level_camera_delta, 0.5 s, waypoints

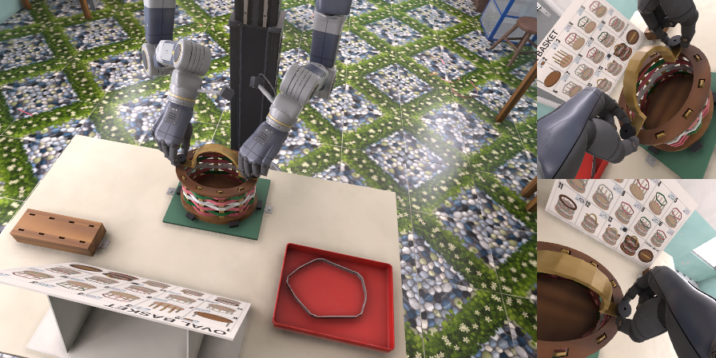R -166 665 598, 0 100 0, -40 0 -92, 8, tips 13 30 124, 16 64 125, 6 43 66, -10 41 59, -21 40 54. L 12 665 566, 0 100 1, 69 -1 73, 9, tips 16 -30 124, 15 -64 125, 6 -44 68, -10 -40 60, -21 -40 54. Base. Camera 813, 6 77 63, 100 -7 0

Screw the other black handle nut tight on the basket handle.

R500500499500548500492t505513497i501488497m500501497r499502497l500501498 L500500498500549502491t500487496i502512496m500499495r500498496l500499497 B500500500
